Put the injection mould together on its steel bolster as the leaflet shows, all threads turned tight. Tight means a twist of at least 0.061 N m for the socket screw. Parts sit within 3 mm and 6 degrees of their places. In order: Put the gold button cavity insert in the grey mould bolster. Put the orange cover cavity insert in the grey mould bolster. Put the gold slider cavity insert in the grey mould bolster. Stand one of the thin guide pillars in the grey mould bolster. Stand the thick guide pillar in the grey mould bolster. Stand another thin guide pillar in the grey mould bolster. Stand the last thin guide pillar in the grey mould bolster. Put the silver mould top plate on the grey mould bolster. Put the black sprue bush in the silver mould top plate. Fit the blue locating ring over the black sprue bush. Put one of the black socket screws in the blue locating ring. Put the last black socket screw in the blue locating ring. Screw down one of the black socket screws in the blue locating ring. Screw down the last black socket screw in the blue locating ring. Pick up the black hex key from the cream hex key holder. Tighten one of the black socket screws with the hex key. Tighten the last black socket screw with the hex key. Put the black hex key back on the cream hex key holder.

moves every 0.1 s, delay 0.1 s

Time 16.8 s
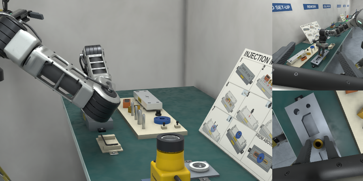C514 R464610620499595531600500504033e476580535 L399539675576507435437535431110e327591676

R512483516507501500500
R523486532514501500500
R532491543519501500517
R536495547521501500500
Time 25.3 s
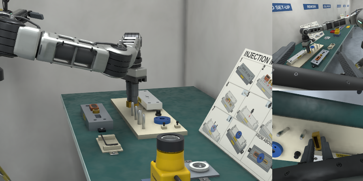C514 R494605632500600500447500585017e484556561 L399539675576507435437535431110e327591676

R478486481500543500500e504500482
R478491481500544501500e504498482
R478494480500545501500e504495483
R478498480499545500500e504493482
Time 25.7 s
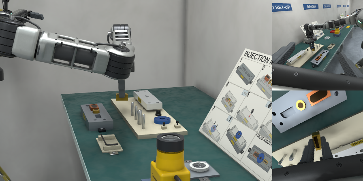C514 R485598624500600501506499600017e486555553 L399540675576507435437535431110e327591676

R477500481499544500500
R477503481500544501500
R478506481500544501500e499506485
R479510482500543500500e500502485
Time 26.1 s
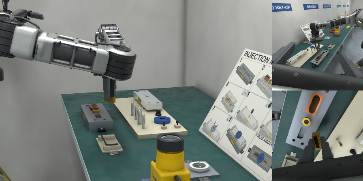C514 R475598616500600500566500575017e487555545 L399539675576507435437535431110e327591676

R480515483500539500500e499504485
R486518488500528500500e497510489
R493517494500516500500
R497511498
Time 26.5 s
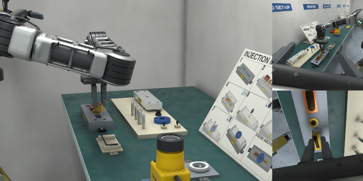C514 R468604609500600500595500530017e487558539 L399539675576507435437535431110e327591676

R499504499500502500500
hold
hold
hold
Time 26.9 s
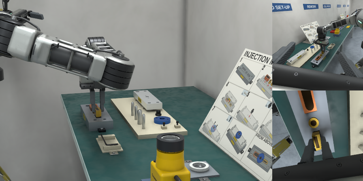C514 R467607608500600500597500524017e486559539 L399539675576507435437535431110e327591676

hold
R500501501
R500503501
R500505500
R500505500
R500506500
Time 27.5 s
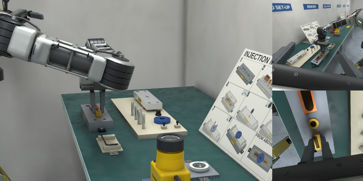C514 R467609608500600500597500524017e486560539 L399539675576507435437535431110e327591676

R500506500
R500505500
R500504500
hold
